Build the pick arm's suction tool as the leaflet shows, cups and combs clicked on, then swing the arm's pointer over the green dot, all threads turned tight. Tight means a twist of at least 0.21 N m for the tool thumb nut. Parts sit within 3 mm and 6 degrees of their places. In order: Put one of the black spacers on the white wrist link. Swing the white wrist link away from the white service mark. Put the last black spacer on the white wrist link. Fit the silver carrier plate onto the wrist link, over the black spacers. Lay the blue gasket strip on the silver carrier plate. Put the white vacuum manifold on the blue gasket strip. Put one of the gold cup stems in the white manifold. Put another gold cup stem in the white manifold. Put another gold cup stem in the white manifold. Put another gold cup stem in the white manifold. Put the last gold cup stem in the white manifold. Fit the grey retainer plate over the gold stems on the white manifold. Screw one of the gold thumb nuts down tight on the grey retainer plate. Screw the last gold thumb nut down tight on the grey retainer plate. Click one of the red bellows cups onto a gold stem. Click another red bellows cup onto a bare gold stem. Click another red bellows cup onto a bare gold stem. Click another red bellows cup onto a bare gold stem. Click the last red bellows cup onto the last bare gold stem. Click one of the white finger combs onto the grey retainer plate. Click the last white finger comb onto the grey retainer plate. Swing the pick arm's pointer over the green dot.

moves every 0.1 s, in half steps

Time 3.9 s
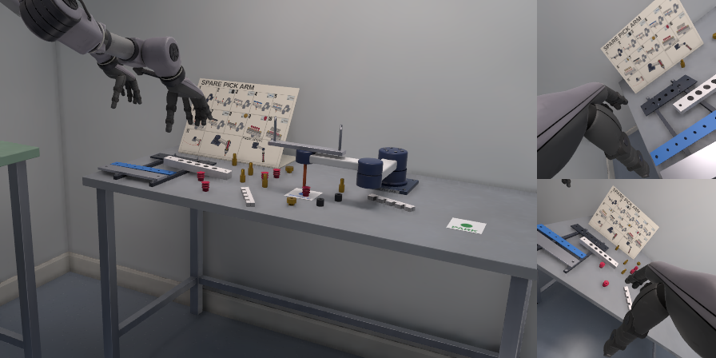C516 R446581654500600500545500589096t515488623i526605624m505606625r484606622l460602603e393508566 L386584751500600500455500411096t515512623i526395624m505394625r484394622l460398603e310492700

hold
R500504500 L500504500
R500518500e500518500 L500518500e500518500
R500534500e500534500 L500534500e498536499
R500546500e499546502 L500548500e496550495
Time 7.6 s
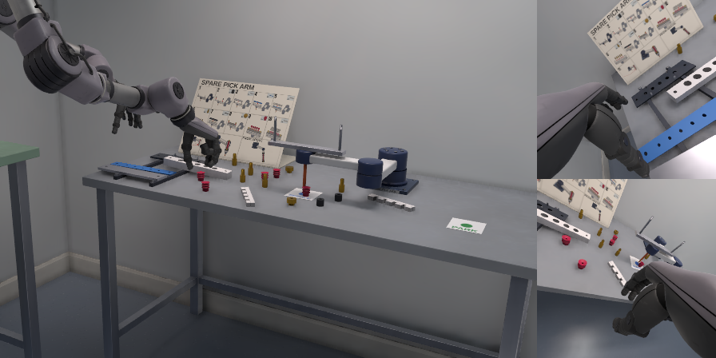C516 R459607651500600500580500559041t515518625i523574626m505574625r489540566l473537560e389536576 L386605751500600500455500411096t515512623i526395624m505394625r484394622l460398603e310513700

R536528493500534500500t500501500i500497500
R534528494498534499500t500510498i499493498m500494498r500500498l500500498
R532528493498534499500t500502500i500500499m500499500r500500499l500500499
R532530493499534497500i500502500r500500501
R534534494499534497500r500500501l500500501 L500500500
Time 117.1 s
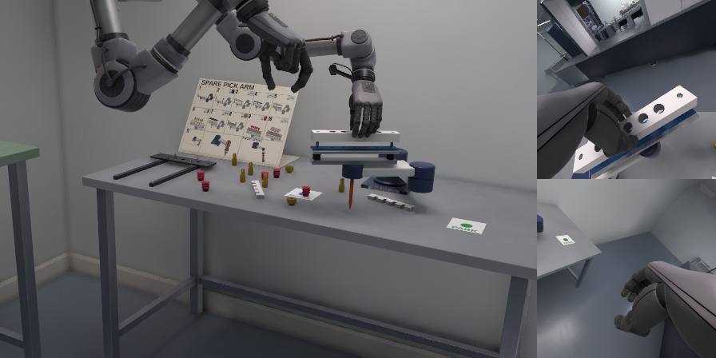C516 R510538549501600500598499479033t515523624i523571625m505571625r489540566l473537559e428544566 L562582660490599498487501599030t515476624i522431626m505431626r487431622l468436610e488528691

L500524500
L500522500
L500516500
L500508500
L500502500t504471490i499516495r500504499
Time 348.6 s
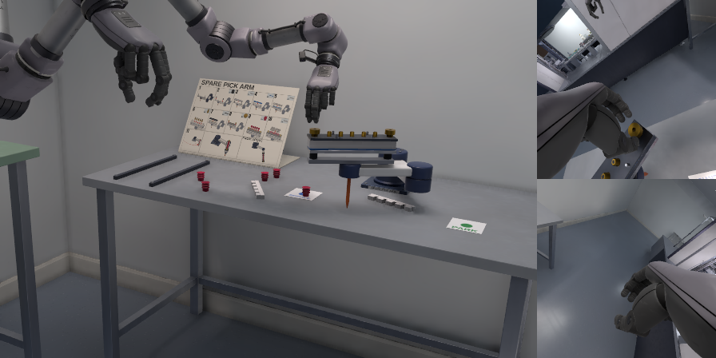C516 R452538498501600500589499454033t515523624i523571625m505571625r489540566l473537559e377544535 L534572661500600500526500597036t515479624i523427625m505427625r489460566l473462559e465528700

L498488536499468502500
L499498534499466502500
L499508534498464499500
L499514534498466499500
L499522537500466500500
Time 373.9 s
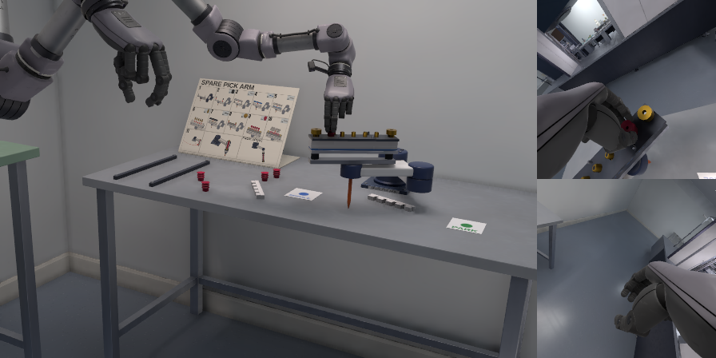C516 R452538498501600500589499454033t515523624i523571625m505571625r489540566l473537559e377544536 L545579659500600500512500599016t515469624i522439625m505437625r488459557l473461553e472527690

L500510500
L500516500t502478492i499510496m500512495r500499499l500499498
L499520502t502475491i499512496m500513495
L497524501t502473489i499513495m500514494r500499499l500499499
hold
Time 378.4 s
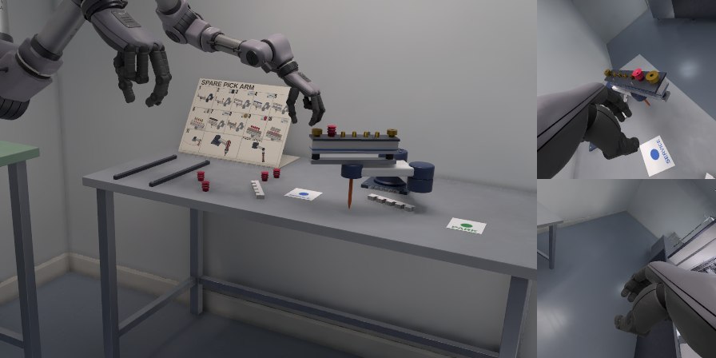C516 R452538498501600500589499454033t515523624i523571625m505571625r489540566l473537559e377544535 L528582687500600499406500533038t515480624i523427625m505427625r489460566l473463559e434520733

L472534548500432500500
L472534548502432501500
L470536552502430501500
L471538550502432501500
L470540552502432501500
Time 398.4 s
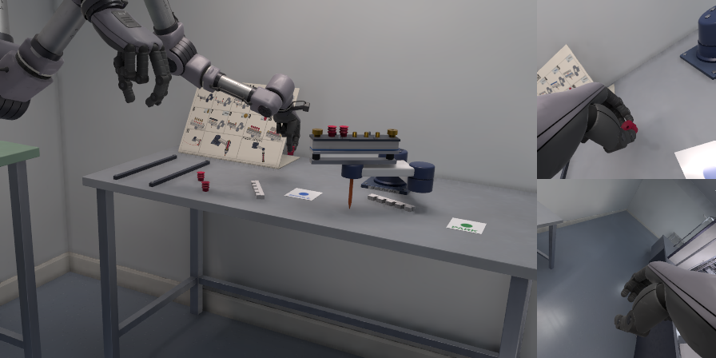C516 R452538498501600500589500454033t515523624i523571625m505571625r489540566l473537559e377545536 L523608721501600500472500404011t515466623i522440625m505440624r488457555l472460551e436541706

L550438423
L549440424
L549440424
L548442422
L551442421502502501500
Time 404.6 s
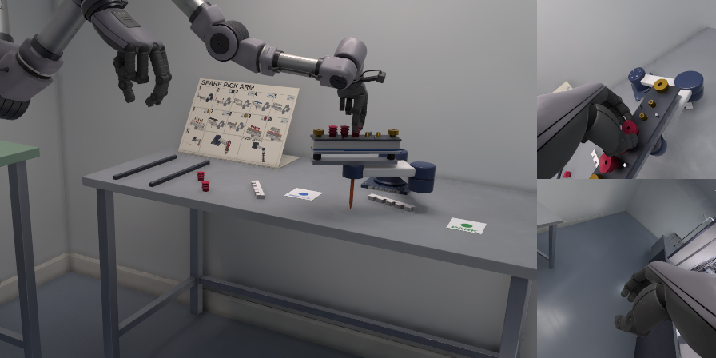C516 R452538498501600500589499454033t515523624i523571625m505571625r489540566l473537559e377544536 L563579660500600500471500404023t515474624i522435625m505435625r488457556l472460551e475525651

Lt500504500m500495499r500501505l500501504
Lt500502500m500497500r500501506l500501504
L498500499t500499500r500501506l500501505
L498488499r500501505l500501504
L500478500r500501504l500501503
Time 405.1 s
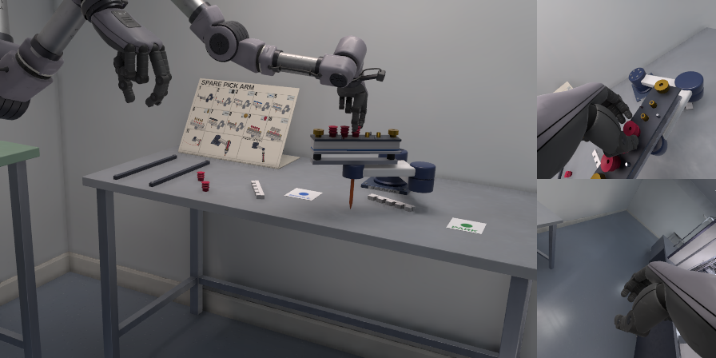C516 R452538498501600500589500454033t515523624i523571625m505571625r489540566l473537559e377544536 L563577660500600500471500404030t515476624i522431625m505431625r489459564l473462558e475525651

L499472502l500501502
L494472503t500503500i500498500m500497500
L477476507t500504500i500496500m500496500
L459480515500502500500
L432490525
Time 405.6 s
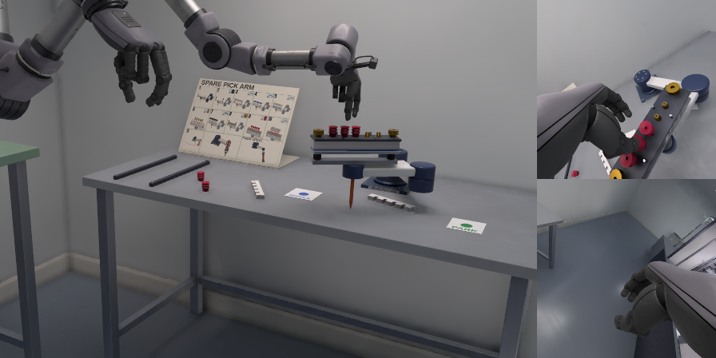C516 R452538498501600500589500454033t515523624i523571625m505571625r489540566l473537559e377544535 L557571663501600500470500405037t515479624i523427625m505427625r489460566l473463559e471530655

L410498531499504502500
L399508534501506503500
L397516535
L399524534500504500500
L401528535499504502500
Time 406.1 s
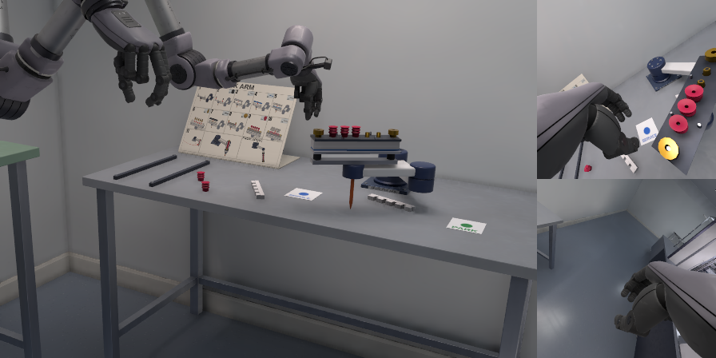C516 R452538498501600500589500454033t515523624i523571625m505571625r489540566l473537559e377544535 L530574671501600500466500406037t515479624i523427625m505427625r489460566l473463559e447546668

L401530535499504502500
L405530532499504502500
L402536533501504503500
L404538534502504501500
L405540532500504500500
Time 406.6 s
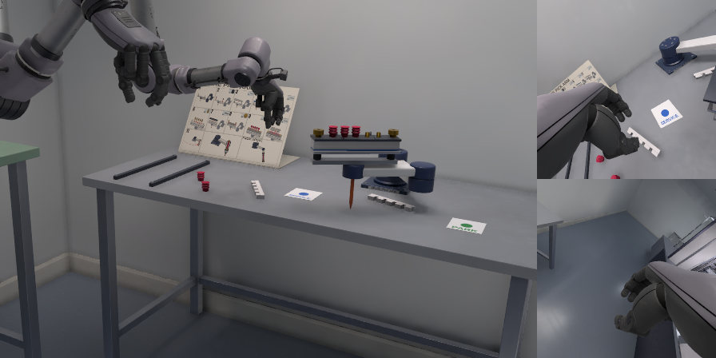C516 R452538498501600500589500454033t515523624i523571625m505571625r489540566l473537559e377544535 L506582679500600500463500407037t515479624i523427625m505427625r489460566l473463559e421551682

L406542531499504502500
L408546530499504502500
L410550531500504500500
L413552530500504500500
L413554530500504500500
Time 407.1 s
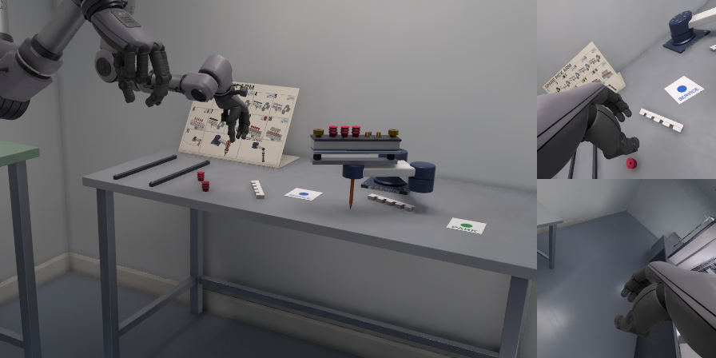C516 R452538498501600500589500454033t515523624i523571625m505571625r489540566l473537559e377544535 L478596688500600500459500409037t515479624i523427625m505427625r489460566l473463559e393546692

L417560528500504500500
L421566528
L430574524497502501500
L437580521499504502500
L457572514500502500500
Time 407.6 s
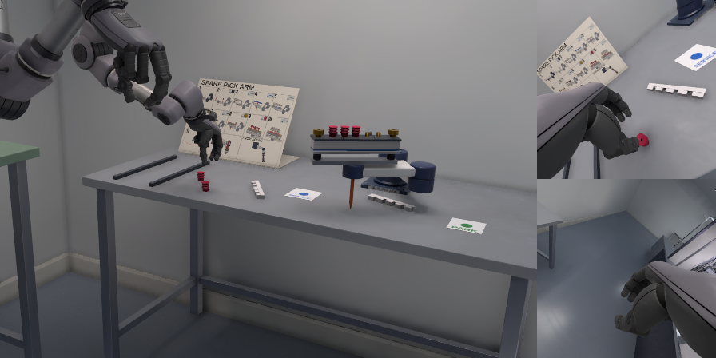C516 R452538498501600500589500454033t515523624i523571625m505571625r489540566l473537559e377544535 L459616695499600500456500410037t515479624i523427625m505427625r489460566l473463559e376538695

L477558507
L492536502
L497516501
L500506500
hold
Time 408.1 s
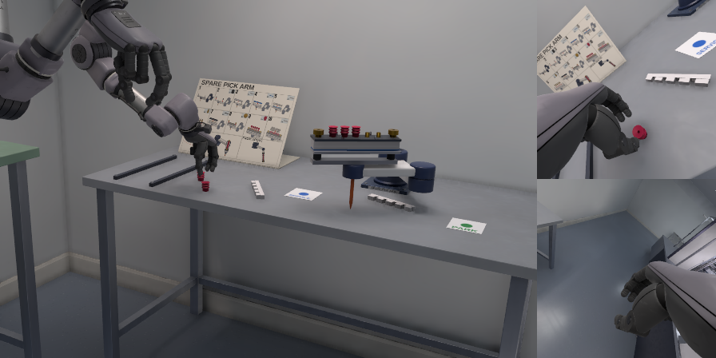C516 R452538498501600500589499454033t515523624i523571625m505571625r489540566l473537559e377544536 L457623695500600500456500410037t515479624i523427625m505427625r489460566l473463559e376539694

hold
L500500500
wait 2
L502514501500502500500
L501528503
L501534503
L502536501501500498500
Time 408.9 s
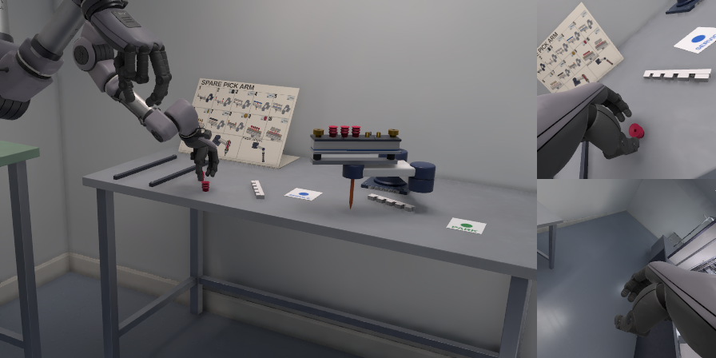C516 R452538498501600500589499454033t515523624i523571625m505571625r489540566l473537559e377544536 L457628696499600500455500411037t515479624i523427625m505427625r489460566l473463559e378540693

L502532501
L500522500
L500512500
L500506500
hold
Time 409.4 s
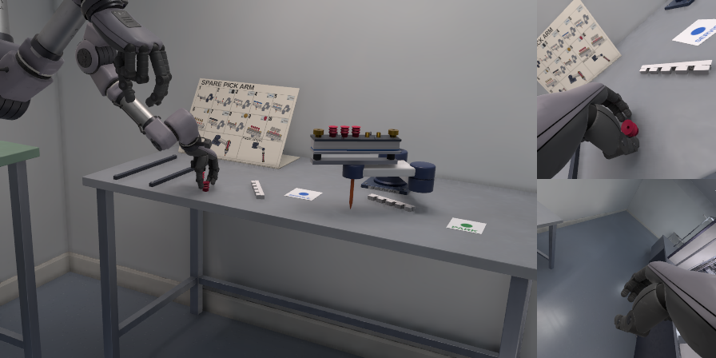C516 R452538498501600500589499454033t515523624i523571625m505571625r489540566l473537559e377544536 L458633696500600500455500411037t515479624i523427625m505427625r489460566l473463559e380541692

hold
Lt500499500i500501500m500502500
Lt500495500i500504500m500505500
hold
Li500504500m500505500
Lt500497500i500504500m500505500
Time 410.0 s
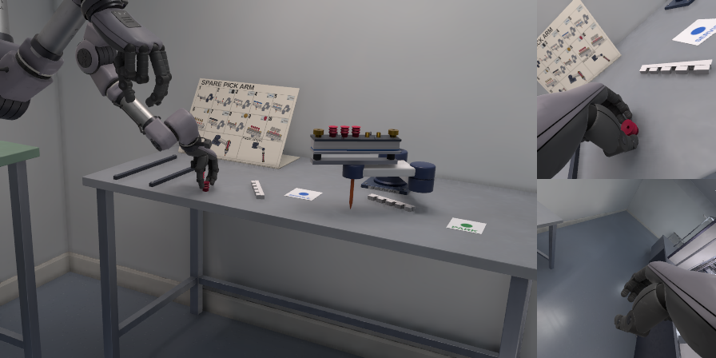C516 R452538498501600500589499454033t515523624i523571625m505571625r489540566l473537559e377544536 L458633696500600500455500411029t515475624i523430625m505431625r489460566l473463559e380541692

Lt500497500i500504500m500505500
Li500504500m500505500
Lt500497500i500504500m500505500
Lt500497500i500504500m500501500
Lt500501500i500505500
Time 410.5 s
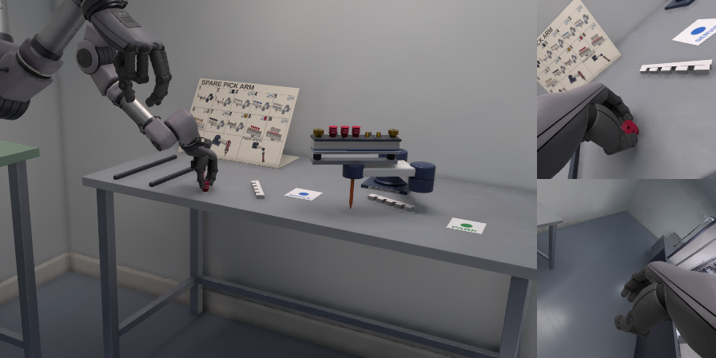C516 R452538498501600500589499454033t515523624i523571625m505571625r489540566l473537559e377544536 L458633696500600500455500411020t515472624i522436625m505438626r489460566l473463559e380541692

Li500505500
Lt501493498i500502499m500504498
Lt502481495i500505498m500509497r500500497l500500498
hold
Lt501482495i499508497m500509497r500500497l500500497
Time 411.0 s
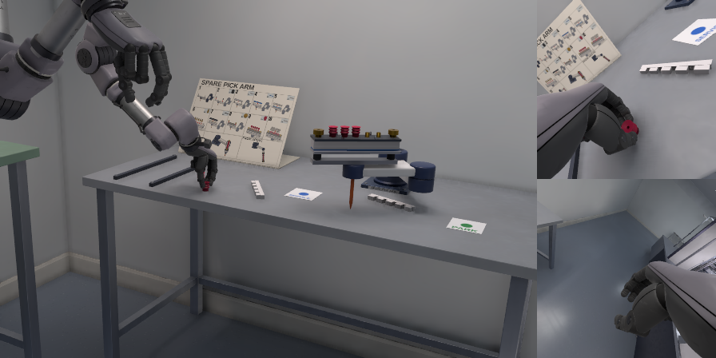C516 R452538498501600500589499454033t515523624i523571625m505571625r489540566l473537559e377544536 L458633696500600500455500411016t515470624i522438625m505439625r489460564l473463558e380541692

Lt501482495i499509497m500510496r500500497
Lt501482494i499510496m500511495l500500498
Lt501481494i499510497m500511495r500500497l500500498
Lm500511495r500499497l500500498
L500498500t502480493l500499498
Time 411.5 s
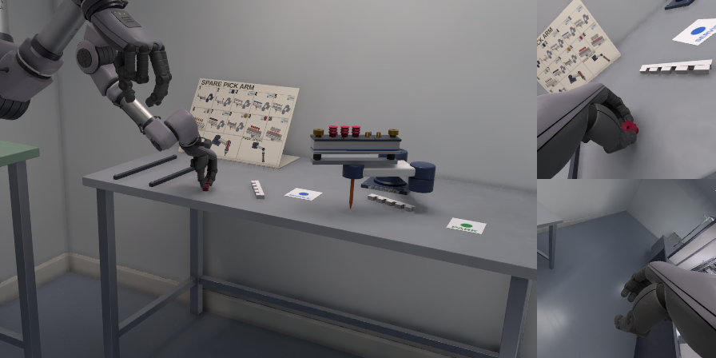C516 R452538498501600500589499454033t515523624i523571625m505571625r489540566l473537559e377544536 L458633696500600500455500411012t515468624i522440625m505440625r489459559l473463555e380541692

L500488500i499510497m500511495r500499497l500499498
L500476500l500499498
L502468501t502480492i499510496r500499498l500499498
L508462498t502479492m500511495
L534450490i499510496m500512495r500499499l500499499
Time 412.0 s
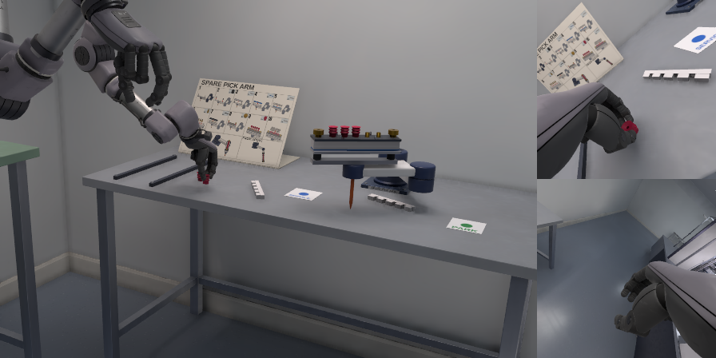C516 R452538498501600500589499454033t515523624i523571625m505571625r489540566l473537559e377544535 L458628696500600500455500411011t515467623i522441625m505441625r488458556l473461552e378540694

L560438480t502479492i499511496l500499499
L577434475t502477491m500513494
L581436473i499512496
L582438474
L585438473
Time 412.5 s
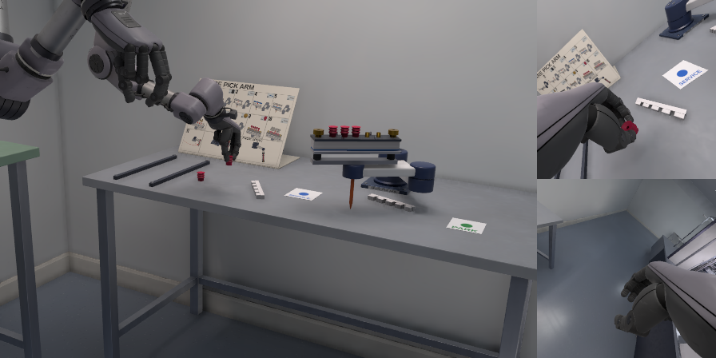C516 R452538498501600500589499454033t515523624i523571625m505571625r489540566l473537559e377544536 L478609689500600500455500411011t515467623i522441625m505441625r488457555l472460551e390545692

L586438471
L585442473
L588442472
L588442472
L589444471
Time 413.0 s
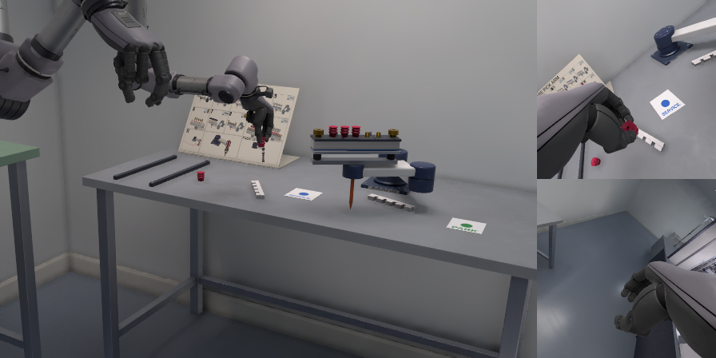C516 R452538498501600500589499454033t515523624i523571625m505571625r489540566l473537559e377545536 L502593682500600500455500411011t515467623i522441625m505441625r488457555l472460551e413551686

L586446471500502500500
L591446472
L589450471
L590450469
L592450470
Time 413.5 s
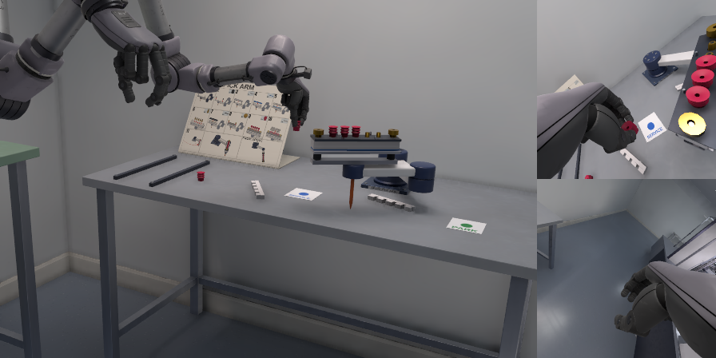C516 R452538498501600500589499454033t515523624i523571625m505571625r489540566l473537559e377545536 L526579674500600500455500411011t515467623i522441625m505441625r488457555l472460551e438549676

L593452471
L593456471
L594460469
L595466468
L596476466
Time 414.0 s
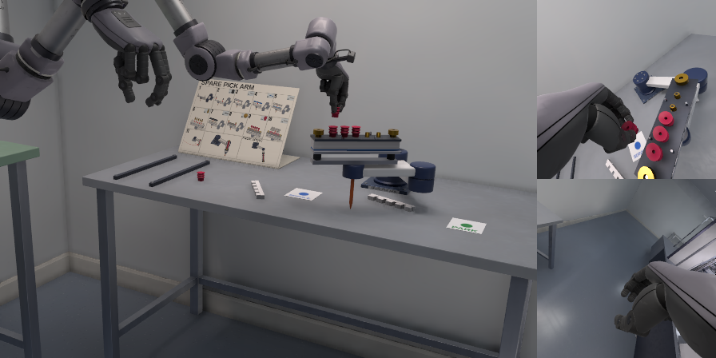C516 R452538498501600500589499454033t515523624i523571625m505571625r489540566l473537559e377545536 L552567667499600500455500411011t515467623i522441625m505441625r488457555l472460551e463537663

L595486468
L577504475
L557522482
L531532490
L515532495
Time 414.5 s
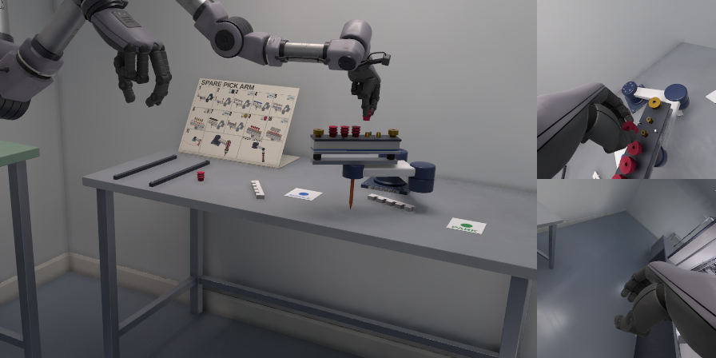C516 R452538498501600500589499454033t515523624i523571625m505571625r489540566l473537559e377545536 L570569661499600500455500411011t515467623i522441625m505441625r488457555l472460551e478522653

L504524498
L501514498
L500506500
L500504500
hold
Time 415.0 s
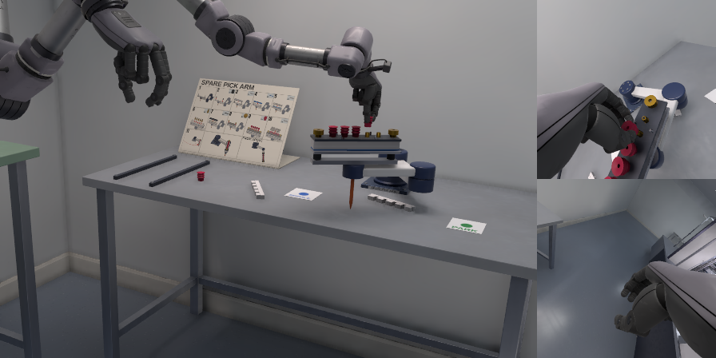C516 R452538498501600500589499454033t515523624i523571625m505571625r489540566l473537559e377544536 L571573660500600500455500411012t515467624i522441625m505441625r488457555l472460551e479522652

hold
hold
L502506501
L502512504
L502512504t504474490i499512495m500514493
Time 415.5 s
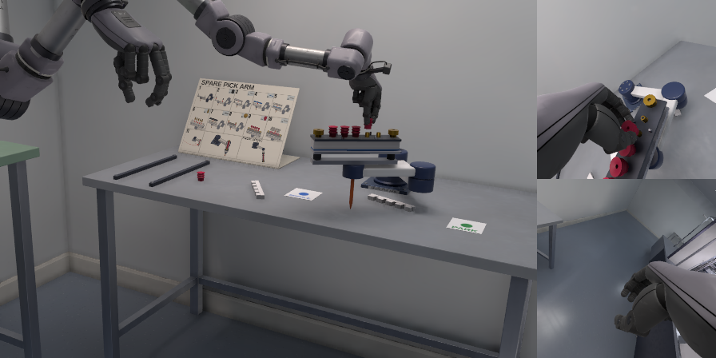C516 R452538498501600500589499454033t515523624i523571625m505571625r489540566l473537559e377544536 L571574660500600500454500411014t514469624i522440625m505440625r488457555l472460551e479521652

L501510503
L502508501
L500510500
L500510500
L500512500
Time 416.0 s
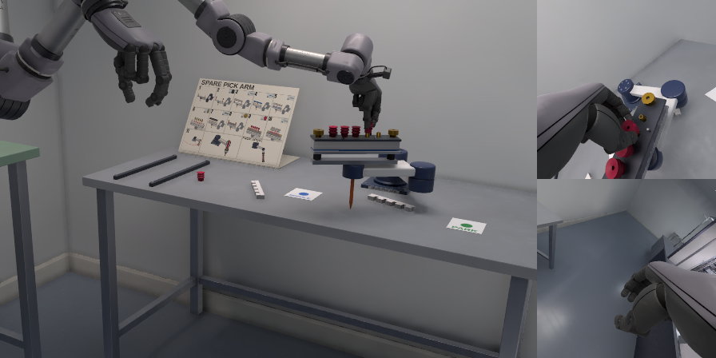C516 R452538498501600500589499454033t515523624i523571625m505571625r489540566l473537559e377544536 L572577661500600500455500411016t516470624i522439625m505439625r488457555l472460551e479521652

hold
hold
hold
L500508500
L500514500
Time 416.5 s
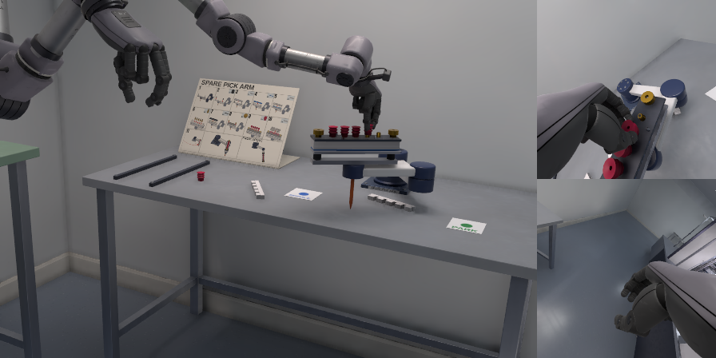C516 R452538498501600500589499454033t515523624i523571625m505571625r489540566l473537559e377544536 L572578661500600500455500411016t516470624i522439625m505439625r488457555l472460551e479520652

L498516499
L498518499t501473490m500515492
L498522499
L497526498
L493524500499500502500t503472489m500513494
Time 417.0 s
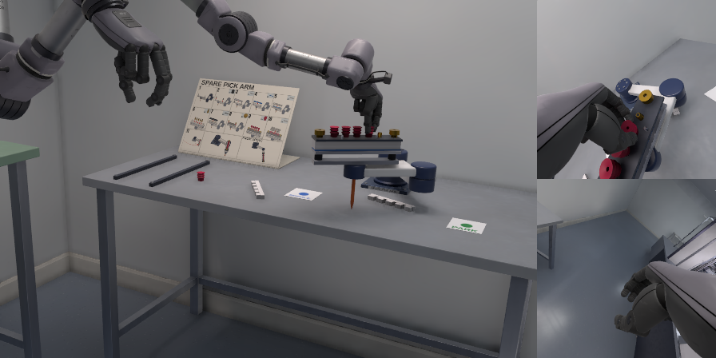C516 R452538498501600500589499454033t515523624i523571625m505571625r489540566l473537559e377544536 L573580661501600500455501411016t514471624i522440625m505440624r488457555l472460551e480519651

hold
hold
L490514501
L490506501
L492500502
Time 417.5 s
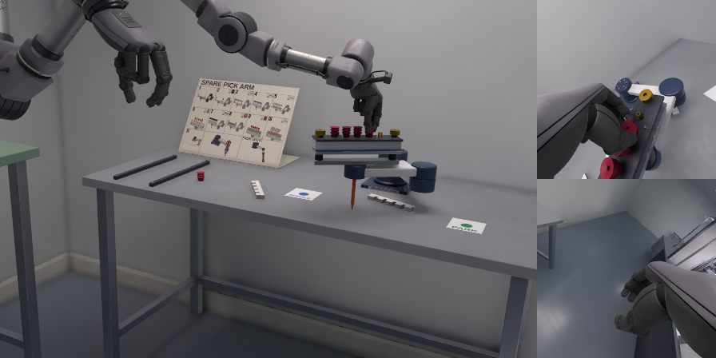C516 R452538498501600500589499454033t515523624i523571625m505571625r489540566l473537559e377545536 L572580661500600500455500411016t515470624i522440625m505439625r488457555l472460551e480520651

L494494503
L496494502
hold
hold
L500496500
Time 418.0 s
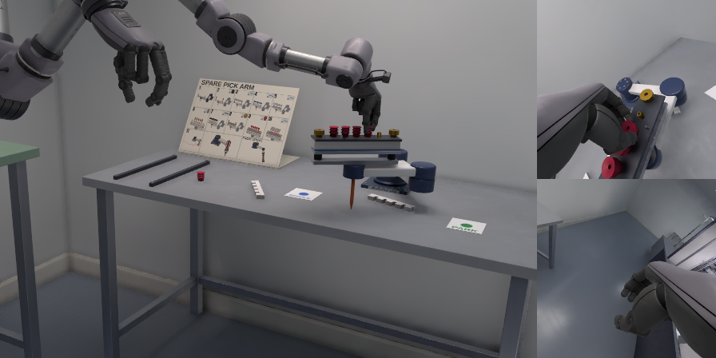C516 R452538498501600500589499454033t515523624i523571625m505571625r489540566l473537559e377544535 L571579661500600500454500411016t515470624i522439625m505439625r488457555l472460551e480520652

L500498500t502479493i499510496m500511495
Lt501493498i500503499m500504499
Lt500501500i500499500m500499500
hold
hold
Lt500500499i500499500m500499500
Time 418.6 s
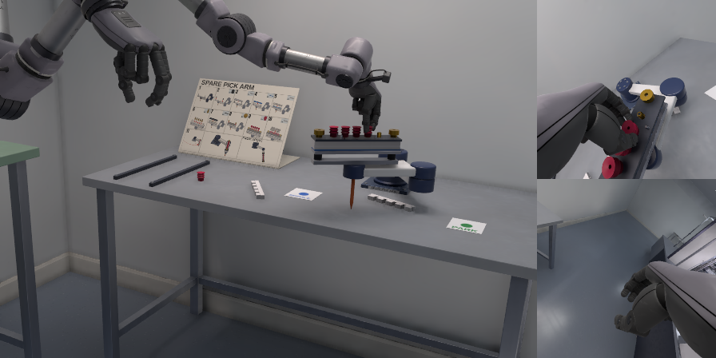C516 R452538498501600500589499454033t515523624i523571625m505571625r489540566l473537559e377544535 L571579661500600500455500411020t515473624i522437625m505437625r488457555l472460551e480520652

Lt500502500i500497500m500497500
Lt500505500i501493500m500493500r500501503l500501502
Lr500501505l500501504
L500502500t500502500i500497500m500497500r500501506l500501505
L500500500t500499500r500501506l500501505
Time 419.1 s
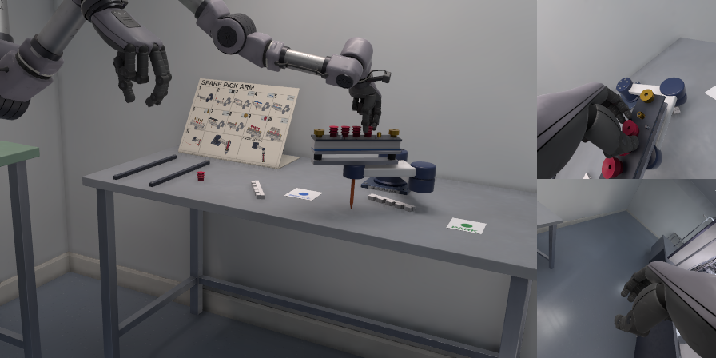C516 R452538498501600500589499454033t515523624i523571625m505571625r489540566l473537559e377544536 L571579661500600500455500411031t515477624i522431625m505431625r488458560l473461554e480520652

L500488500r500501505l500501504
L500478500r500501504l500501503
L499474502
L495476504t500502500i500498500m500498500l500500501
L483480509500498500500t500504500i500496500m500496500l500500501
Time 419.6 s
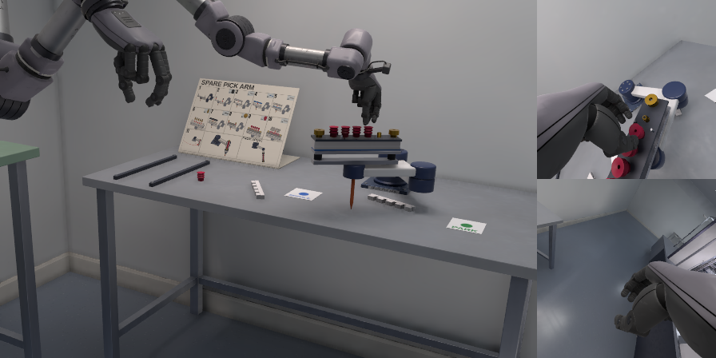C516 R452538498501600500589499454033t515523624i523571625m505571625r489540566l473537559e377544536 L571573661500600500455500411032t515477624i523430625m505430625r489460566l473462559e479522653

L467484518500496500500
L441494530500494500500
L419502543500492500500
L406512550499492502500
L407518548499492502500
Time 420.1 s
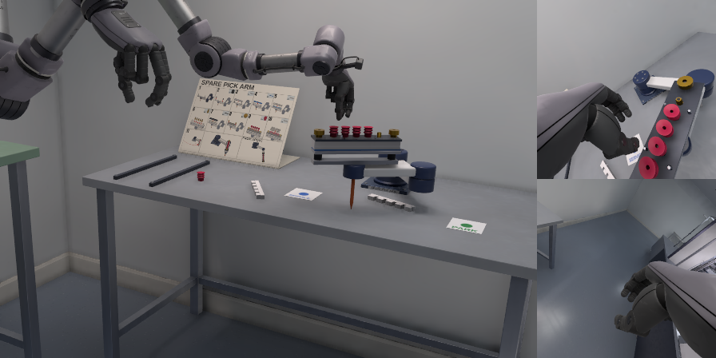C516 R452538498501600500589500454033t515523624i523571625m505571625r489540566l473537559e377544535 L551573671501600499460500408037t515479624i523427625m505427625r489460566l473462560e464537664

L406524550501492503500
L408528546501492503500
L410528547500492500500
L407530548500492500500
L409532549501492503500
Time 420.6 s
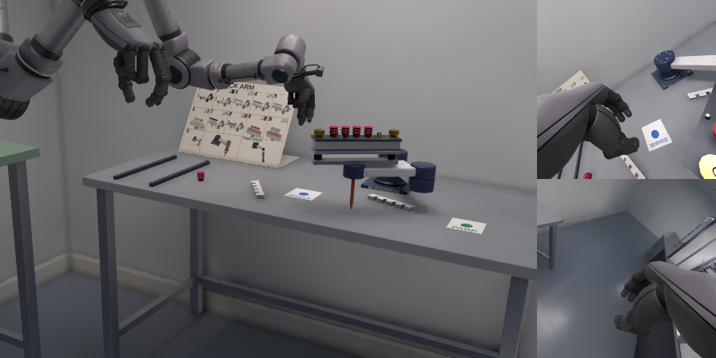C516 R452538498501600500589500454033t515523624i523571625m505571625r489540566l473537559e377544535 L526580684501600500467500406037t515479624i523427625m505427625r489460566l473462560e442547681

L410534547501492503500
L413534546499492502500
L410538547499492502500
L411538545500492500500
L414538545500492500500
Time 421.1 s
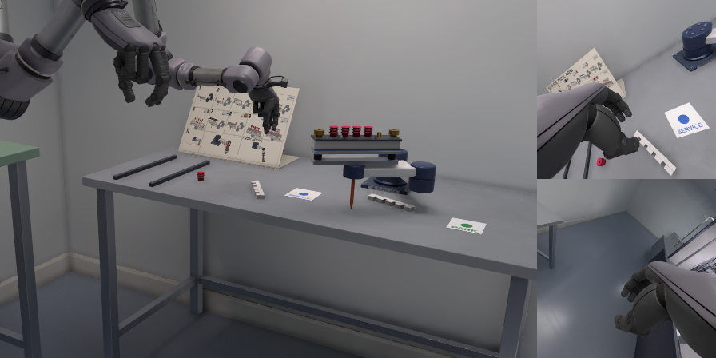C516 R452538498501600500589500454033t515523624i523571625m505571625r489540566l473537559e377544535 L501590696501600500474500403037t515479624i523427625m505427625r489460566l473462560e420547699

L411540545499492502500
L414540545499492502500
L414540545500492500500
L415542543500494500500
L414546545500494500500
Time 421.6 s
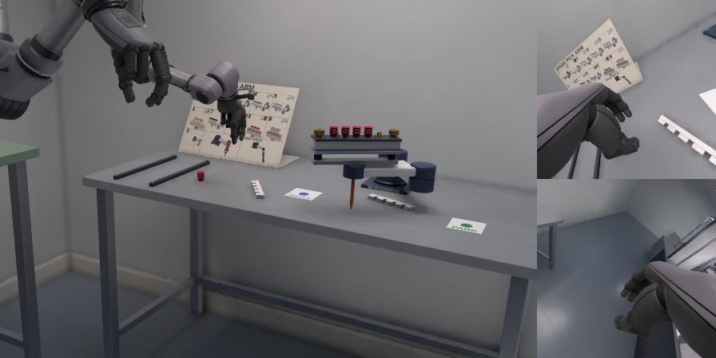C516 R451538498501600500589500454033t515523624i523571625m505571625r489540566l473537559e377544535 L478602708500600499481500402037t515479624i523427625m505427625r489460566l473462560e399539713

L417546544500492500500
L417550544499492502500
L421554540499494502500
L425560537500494500500
L429562535500494500500
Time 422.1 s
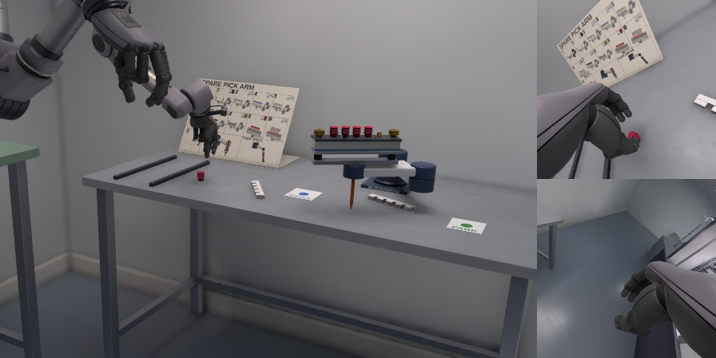C516 R452538498501600500589499454033t515523624i523571625m505571625r489540566l473537559e377544535 L458615718500600499487499401037t515479624i523427625m505427625r489460566l473462560e384531717

L452550523500496500500
L479534513
L496518502
hold
L500502500
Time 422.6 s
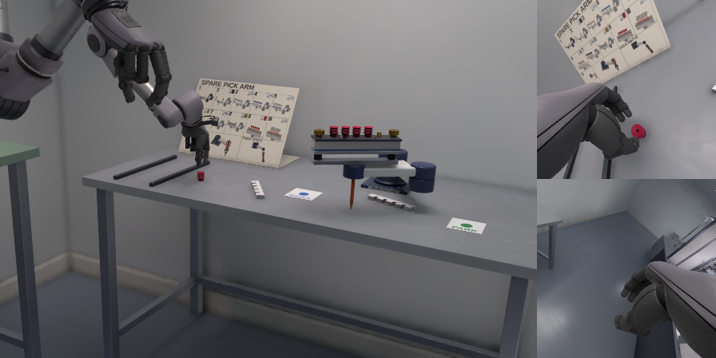C516 R452538498501600500589499454033t515523624i523571625m505571625r489540566l473537559e377544536 L451623721500600499488499401037t515479624i523427625m505427625r489460566l473462560e381531715

hold
hold
hold
L501512503500498500500
L501524505
L500532504503500499500
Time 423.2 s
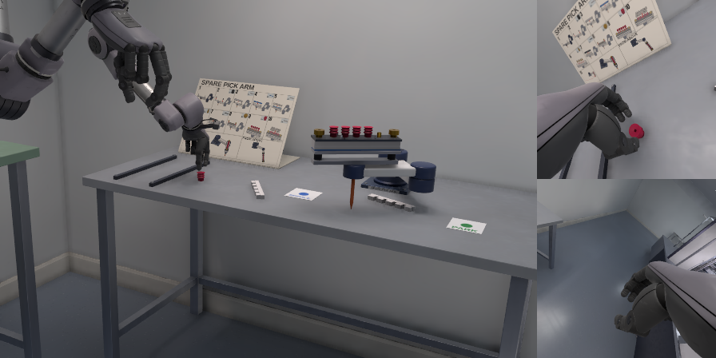C516 R452538498501600500589499454033t515523624i523571625m505571625r489540566l473537559e377544536 L451626722500600499489499401037t515479624i523427625m505427625r489460566l473462560e382532714

L501534503
L500530500
L500520500
L499512502
hold
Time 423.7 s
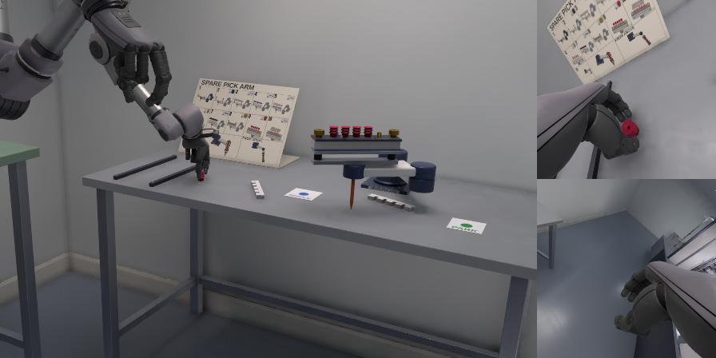C516 R452538498501600500589499454033t515523624i523571625m505571625r489540566l473537559e377544536 L451633722500600500489500401037t515479624i523427625m505427625r489460566l473462560e384535710

L500502500
Lt500499500i500501500m500502500
Lt500495500i500505500m500505500
Lm500505500
Li500505500m500505500
Lt500497500i500505500m500505500
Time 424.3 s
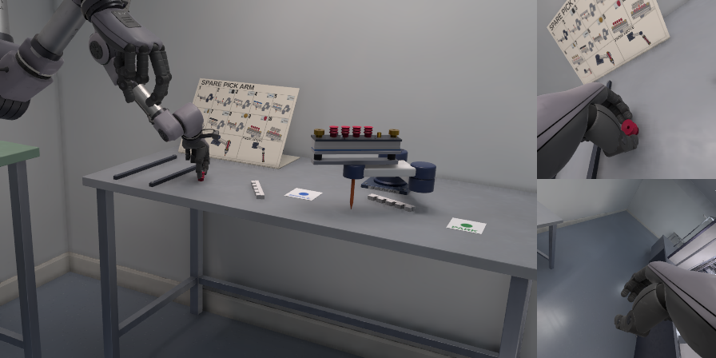C516 R452538498501600500589499454033t515523624i523571625m505571625r489540566l473537559e377544536 L451633722500600500489500401028t515475624i522432625m505432625r489460566l473462560e384536710

Lt500497500i500505500m500505500
Li500505500m500506500
Lt500497500i500505500m500506500
Lt500501500i500505500m500503500
Lt500499500i500501500
